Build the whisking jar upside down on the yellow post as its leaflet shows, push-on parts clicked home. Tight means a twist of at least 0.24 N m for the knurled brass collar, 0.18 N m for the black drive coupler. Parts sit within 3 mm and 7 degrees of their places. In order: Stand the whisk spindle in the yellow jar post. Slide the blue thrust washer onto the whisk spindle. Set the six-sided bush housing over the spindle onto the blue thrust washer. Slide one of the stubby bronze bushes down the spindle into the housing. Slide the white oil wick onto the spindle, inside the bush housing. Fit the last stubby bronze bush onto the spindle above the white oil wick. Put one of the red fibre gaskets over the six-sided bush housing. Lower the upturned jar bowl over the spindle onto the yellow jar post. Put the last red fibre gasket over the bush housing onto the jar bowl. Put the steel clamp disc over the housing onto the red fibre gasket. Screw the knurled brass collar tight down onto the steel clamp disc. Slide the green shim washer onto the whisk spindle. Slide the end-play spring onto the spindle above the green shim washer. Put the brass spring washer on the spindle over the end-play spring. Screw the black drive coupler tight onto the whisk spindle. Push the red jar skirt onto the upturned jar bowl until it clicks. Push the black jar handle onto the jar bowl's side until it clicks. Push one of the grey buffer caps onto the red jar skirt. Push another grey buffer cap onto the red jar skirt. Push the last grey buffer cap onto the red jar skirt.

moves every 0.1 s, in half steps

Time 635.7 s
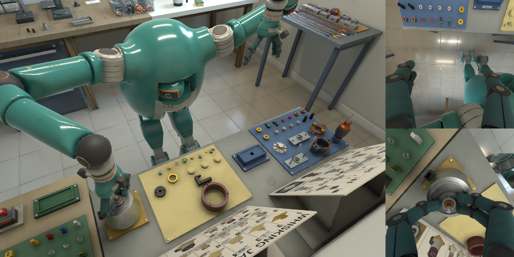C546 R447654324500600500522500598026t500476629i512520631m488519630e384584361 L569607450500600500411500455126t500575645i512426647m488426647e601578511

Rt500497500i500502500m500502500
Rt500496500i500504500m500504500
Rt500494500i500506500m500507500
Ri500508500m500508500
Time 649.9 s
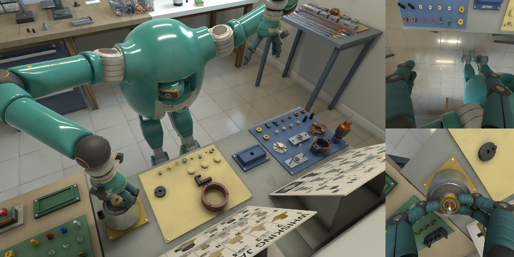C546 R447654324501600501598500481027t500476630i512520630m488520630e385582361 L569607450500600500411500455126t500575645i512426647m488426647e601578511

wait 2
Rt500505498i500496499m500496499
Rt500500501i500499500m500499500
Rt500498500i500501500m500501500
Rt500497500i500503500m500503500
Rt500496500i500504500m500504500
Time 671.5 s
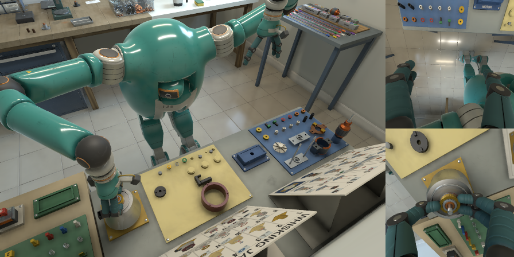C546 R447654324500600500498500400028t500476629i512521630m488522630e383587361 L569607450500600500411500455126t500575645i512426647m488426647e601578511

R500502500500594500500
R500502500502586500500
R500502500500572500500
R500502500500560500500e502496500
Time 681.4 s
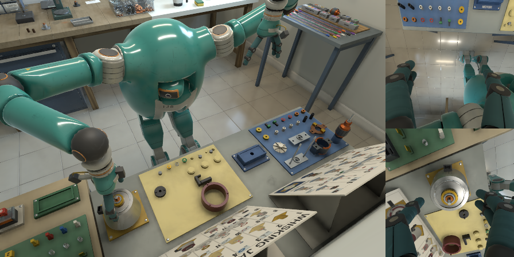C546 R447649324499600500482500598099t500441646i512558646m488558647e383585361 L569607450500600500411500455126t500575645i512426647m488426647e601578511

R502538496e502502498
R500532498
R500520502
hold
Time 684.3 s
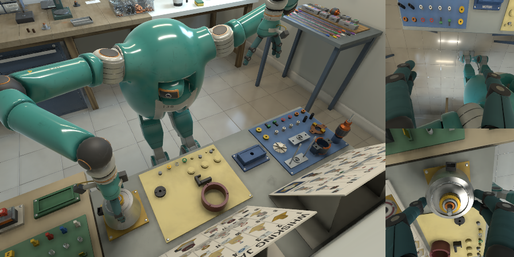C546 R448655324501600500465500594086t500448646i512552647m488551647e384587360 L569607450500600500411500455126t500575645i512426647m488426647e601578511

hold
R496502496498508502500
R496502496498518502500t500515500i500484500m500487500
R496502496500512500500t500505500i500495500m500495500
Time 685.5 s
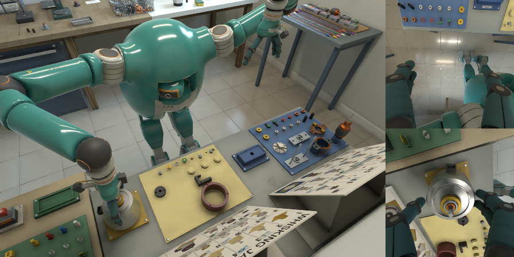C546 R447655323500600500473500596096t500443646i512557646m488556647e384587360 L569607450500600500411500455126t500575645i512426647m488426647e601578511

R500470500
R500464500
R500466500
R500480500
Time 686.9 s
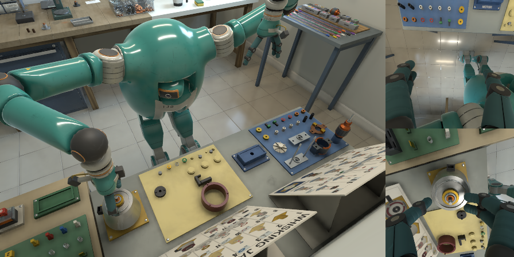C546 R447648323500600500473500596058t500457644i512532633m488533634e384585361 L569607450500600500411500455126t500575645i512426647m488426647e601578511

Rt500512487i500497499m500497498
Rt500510490i500498499m500497499
Rt500506496i500499500m500499500
Rt500498505i500497499m500497499
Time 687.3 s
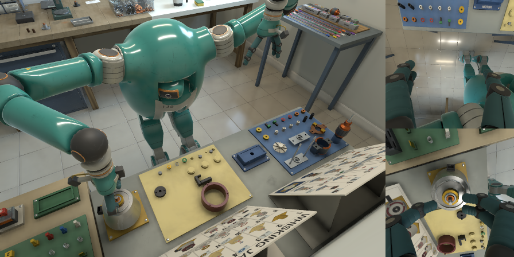C546 R447648323500600500473500596042t500470630i512528631m488529631e384585361 L569607450500600500411500455126t500575645i512426647m488426647e601578511

Rt500493505i500499500m500499500
Rt500500498
hold
Rt500505496
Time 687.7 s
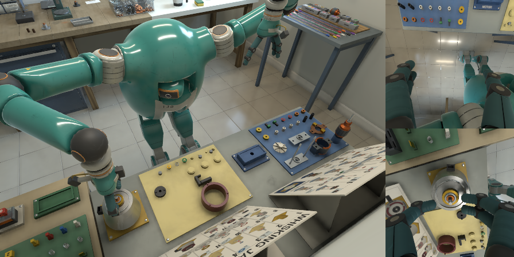C546 R447648323500600500473500596042t500469631i512527630m488527630e384585361 L569607450500600500411500455126t500575645i512426647m488426647e601578511

hold
Rt500502500
hold
hold
R500516500
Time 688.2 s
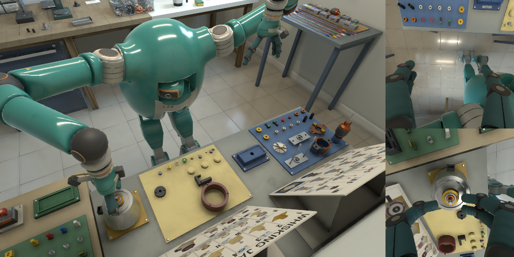C546 R447648323500600500473500596039t500471630i512527630m488527630e384585361 L569607450500600500411500455126t500575645i512426647m488426647e601578511

R500530502
R500532502
R500524502
R502514500
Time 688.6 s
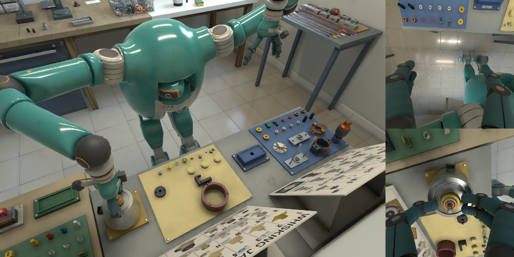C546 R447654324500600500473500596039t500471630i512527630m488527630e384586360 L569607450500600500411500455126t500575645i512426647m488426647e601578511

hold
R500500500
Rt500504500i500496500m500496500
Rt500505500i500495500m500495500
Ri500495500m500495500
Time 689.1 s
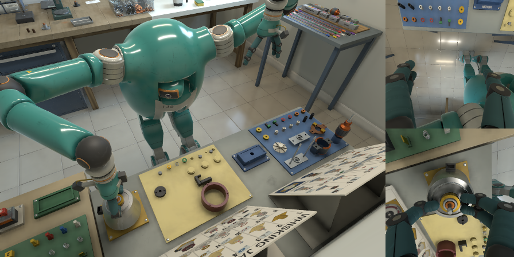C546 R447654324500600500473500596034t500474630i512525630m488525630e384587360 L569607450500600500411500455126t500575645i512426647m488426647e601578511

Rt500503499i500495500m500495500
Rt500498499i500495500m500495500
Ri500499500m500499500
Rt500505497i500496498m500496498
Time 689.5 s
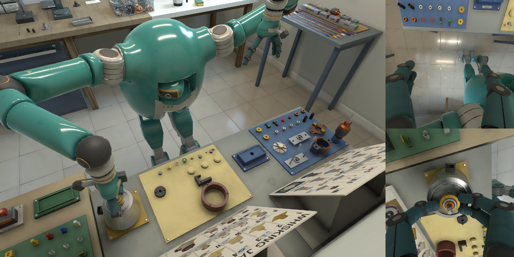C546 R447654324500600500473500596030t500474629i512521631m488521631e384587360 L569607450500600500411500455126t500575645i512426647m488426647e601578511

Rt500512494i500491495m500491495
Rt500516492i500487493m500487493
Rt500514494
Rt500516493i500485493m500485493
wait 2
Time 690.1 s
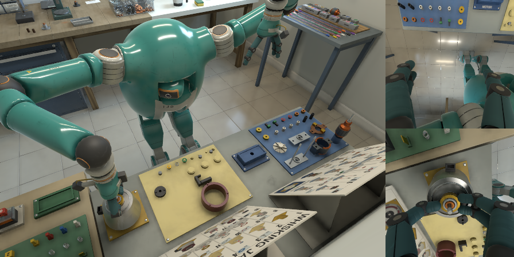C546 R447654324500600500473500596027t500477629i512521631m488521631e384587360 L569607450500600500411500455126t500575645i512426647m488426647e601578511

R500500498500484500500i500485493
R500500498502468500500
R500500498502462500500e502494500
R500500498500462500500
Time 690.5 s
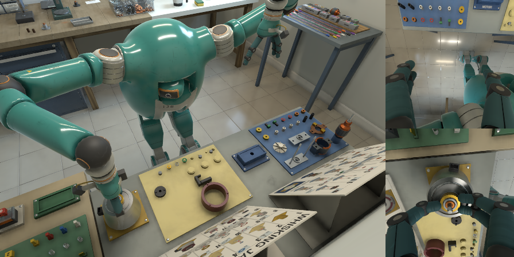C546 R447654324500600501454500589027t500477629i512522631m488521631e384586360 L569607450500600500411500455126t500575645i512426647m488426647e601578511

R500500498500460500500
R500500498500460500500
R500500498500470500500
R500500498500480500500
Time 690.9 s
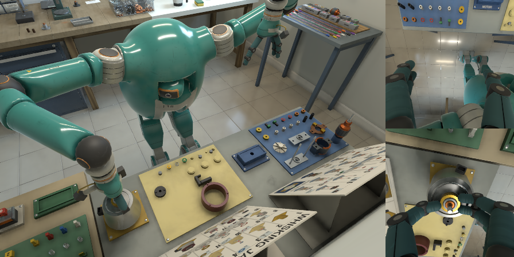C546 R447654324500600500435500576027t500477629i512522631m488521631e384586360 L569607450500600500411500455126t500575645i512426647m488426647e600578511

R500500498500484500500
R500500498500484500500
R500500498500486500500
R500500498500484500500
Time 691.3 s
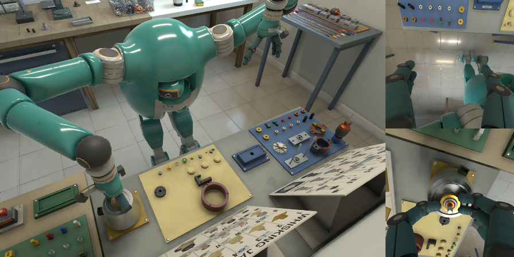C546 R447654324500600500428500570027t500477629i512522631m488521631e384586360 L569607450500600500411500455126t500575645i512426647m488426647e600578511

R500500498500474500500
R500500498500466500500
R500500498500462500500
R500500498500460500500
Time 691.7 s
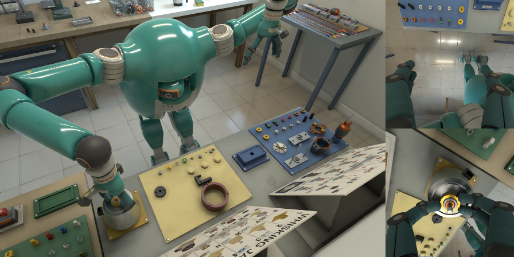C546 R447654324500600500416500554027t500477629i512522631m488521631e384587360 L569607450500600500411500455126t500575645i512426647m488426647e600578511

R500500498500460500500
R500500498500464500500
R500500498500476500500
hold
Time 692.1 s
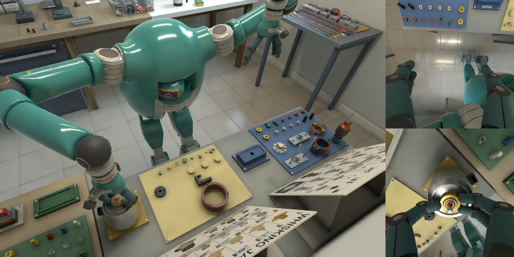C546 R447654324500600500405500532027t500477629i512522631m488521631e383587360 L569607450500600500411500455126t500575645i512426647m488426647e600578511

hold
Rt500511495i500488495m500488494
Rt500504498i500496498m500496498
Rt500499500i500501500m500501500
Rt500498500i500502500m500502500
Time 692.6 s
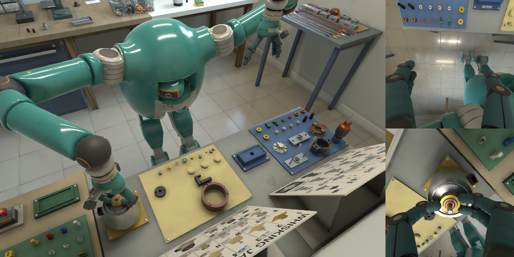C546 R447654324500600500405500532028t500476629i512522631m488522631e383587360 L569607450500600500411500455126t500575645i512426647m488426647e600578511

Rt500496500i500504500m500504500
hold
hold
Rm500502500
R500498500t500497501i500503500m500503500
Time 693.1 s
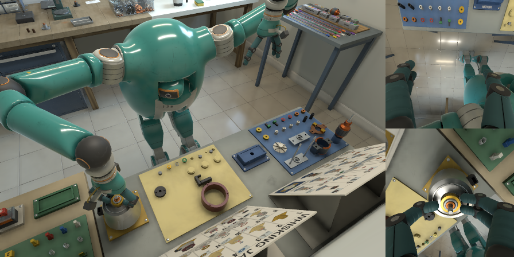C546 R447654324500600500405500532036t500473629i512526631m488526631e384587360 L569607450500600500411500455126t500575645i512426647m488426647e600578511

R500486500t500495501i500505500m500505500
R500474500500504500500t500497500i500503499m500503499
R500478500500522500500t500494504i500510507m500510507
R500490500500540500500t500490512i500512514m500512514e502490502
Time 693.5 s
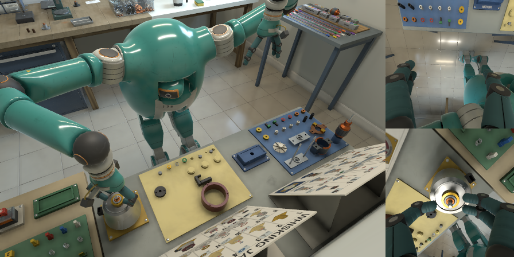C546 R447650324500600500407500538046t500468630i512531632m488531632e383586361 L569607450500600500411500455126t500575645i512426647m488426647e600577511

R500496498500548500500t500477515i500519513m500519513
R500498498500550500500t500479511i500520508m500520508
R500498500500552500500t500485505i500515504
R500498500500552502500m500508501
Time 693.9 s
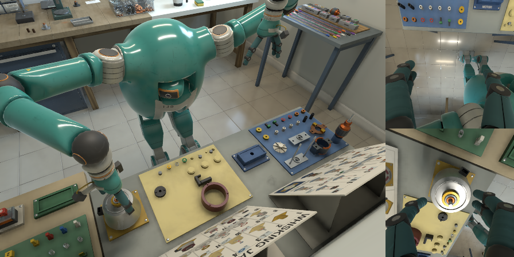C546 R447649323501600500427500569092t500445646i512554646m488554646e384585361 L569607450500600500411500455126t500575645i512426647m488426647e601578511

R498498500500550502500t500497500
R500498500498550500500
R500498500498550500500
R500498500500548500500
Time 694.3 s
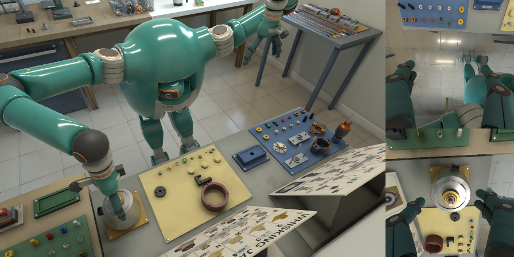C546 R447649324500600500458500591097t500442646i512557647m488556646e384585361 L569607450500600500411500455126t500575645i512426647m488426647e601578511

R500498500500530500500
hold
hold
R500514500
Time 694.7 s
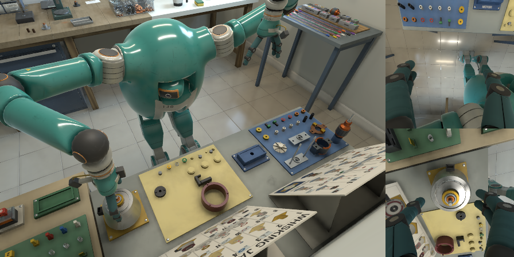C546 R447649324500600500470500596098t500442646i512557647m488556646e384585361 L569607450500600500411500455126t500575645i512426647m488426647e601578511

R500528500
R498532500
R500526500
R500516502
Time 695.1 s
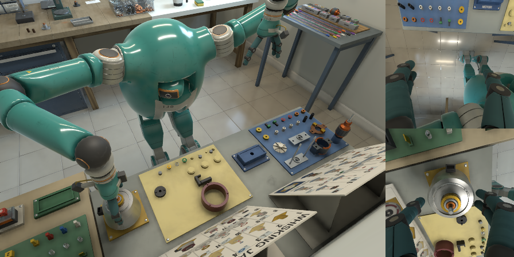C546 R447654323500600500470500595098t500442646i512557647m488556646e384587360 L569607450500600500411500455126t500575645i512426647m488426647e601578511

hold
R500500500
Rt500506500i500497500m500495501
Rt500507500i500496500m500494501
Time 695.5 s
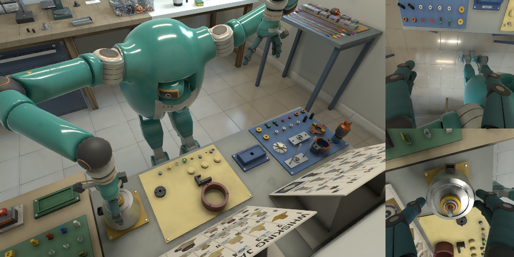C546 R447655324500600500470500595093t500445646i512556647m488555647e384587360 L569607450500600500411500455126t500575645i512426647m488426647e601578511

Rm500494500
Rt500497500i500496500m500501500
Ri500496500m500501500
Rt500501500i500499500m500497500
Rt500509500i500493500m500491500
Rt500517500i500488500m500486500
Rt500518500i500486501m500485501
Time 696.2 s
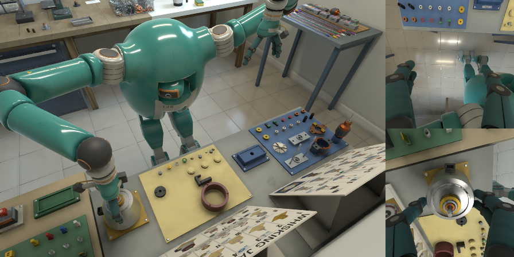C546 R447655324500600500470500595087t500448646i512553647m488552647e384587360 L569607450500600500411500455126t500575645i512426647m488426647e601578511

Rt500519499i500484500m500483500
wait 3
R500500498500494500500e504492500
R500500498500488500500
R500500500500484500500
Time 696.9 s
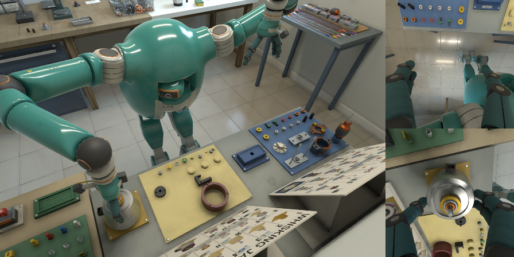C546 R447655324500600500468500595087t500448646i512553647m488552647e384586360 L569607450500600500411500455126t500575645i512426647m488426647e601578511

R500500500500482500500
R500500498500486500500
R500500498500490500500
R500500500500492500500
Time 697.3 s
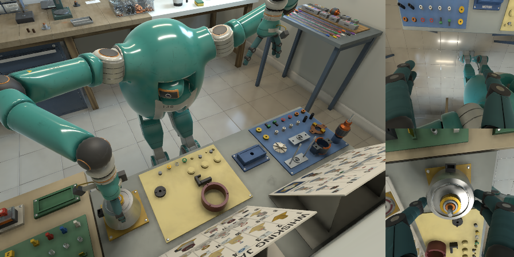C546 R447655324500600500458500591087t500448646i512552647m488552647e384586360 L569607450500600500411500455126t500575645i512426647m488426647e601578511

R500500498500492500500
R500500498500492500500
R500500500500492500500
R500500500500492500500
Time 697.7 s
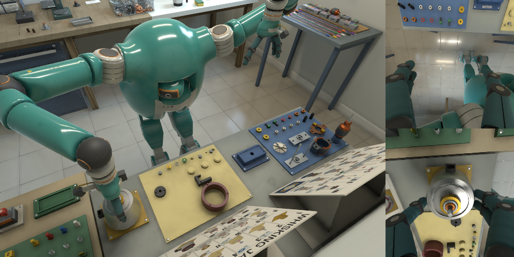C546 R447655324500600500455500589087t500448646i512552647m488552647e384586360 L569607450500600500411500455126t500575645i512426647m488426647e601578511

R500500498500492500500
R500500498500492500500
R500500498500494500500
R500500498500494500500
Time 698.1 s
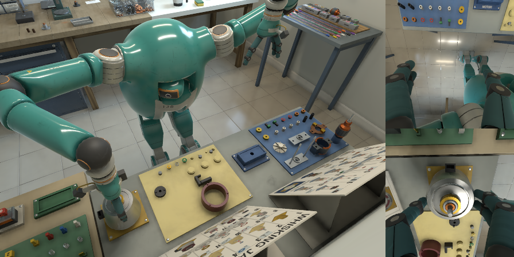C546 R447655324500600500451500587087t500448646i512552647m488552647e384586360 L569607450500600500411500455126t500575645i512426647m488426647e601578511

R500500500500492500500
R500500500500488500500
R500500500500486500500
R500500500500484500500
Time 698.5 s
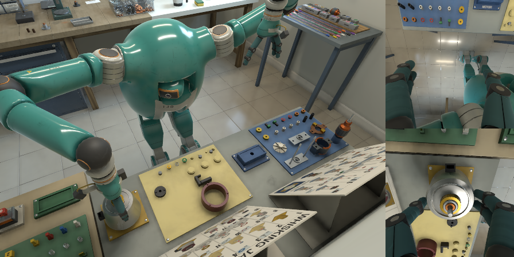C546 R447655324500600500446500584087t500448646i512552647m488552647e384586360 L569607450500600500411500455126t500575645i512426647m488426647e601578511

R500500500500484500500
R500500500500490500500
hold
R500500500500498500500
hold
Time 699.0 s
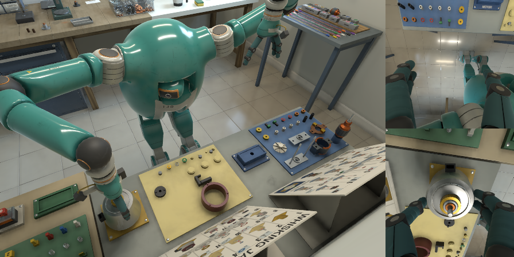C546 R447655324500600500439500579087t500448646i512552647m488552647e384587360 L569607450500600500411500455126t500575645i512426647m488426647e601578511

hold
R500500500500504500500
R500500500500508500500
R500500500500510500500
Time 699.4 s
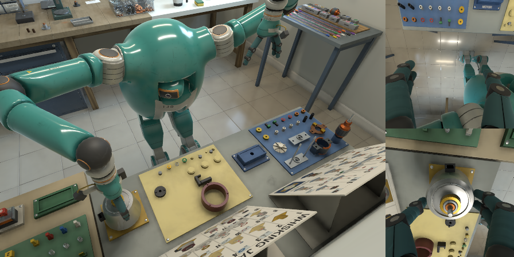C546 R447655324500600500441500581087t500448646i512552647m488552647e384587360 L569607450500600500411500455126t500575645i512426647m488426647e601578511

R500500500500510500500
R500500500500512500500
R500500500500510500500
R500500500500506500500
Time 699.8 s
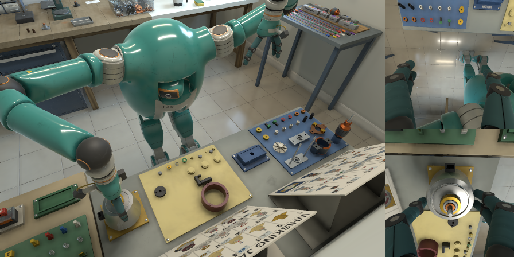C546 R447655324500600500448500586087t500448646i512552647m488552647e384587360 L569607450500600500411500455126t500575645i512426647m488426647e601578511

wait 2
Rt500514500i500489500m500488500
Rt500505500i500496500m500496500
Rt500499500i500501500m500501500
Rt500498500i500502500m500502500
Rt500497500i500503500m500503500
Rt500497500i500503500m500503500
hold
Rt500498500i500501500
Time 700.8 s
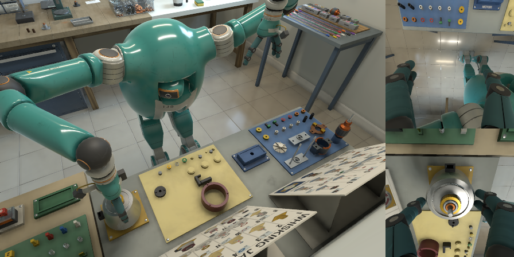C546 R447655324500600500449500586096t500443645i512556647m488556647e384587360 L569607450500600500411500455126t500575645i512426647m488426647e601578511

R500498500
R500480500
R500464500500498500500t500506500i500496500m500496500
R500468500500486500500t500513499i500488500m500488500
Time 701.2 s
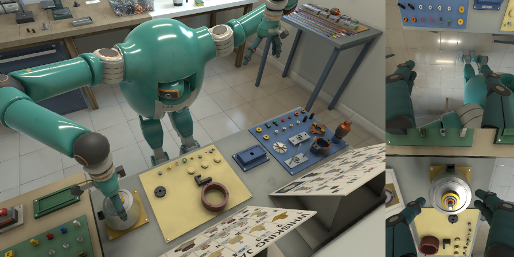C546 R447650324500600500447500585092t500445646i512555647m488554646e383586361 L569607450500600500411500455126t500575645i512426647m488426647e601578511

R500484500502472500500m500488499
R500494500502462500500i500488495m500488495
R500498500500456500500t500504498i500488489m500487488
R502498500500454500500t500503497i500487485m500487486
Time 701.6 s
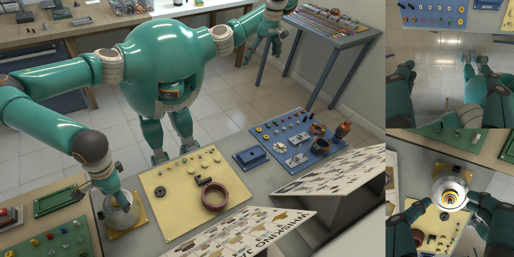C546 R447649324500600500428500569067t500455644i512540642m488539642e383586361 L569607450500600500411500455126t500575645i512426647m488426647e601578511

R500498500500454500500t500505493i500489488m500489489e504492500
R500498500500454500500t500508490i500495494m500497495
R500498500500454500500t500512488i500497498m500498498
R500500500500454500500t500510491i500497499m500497499
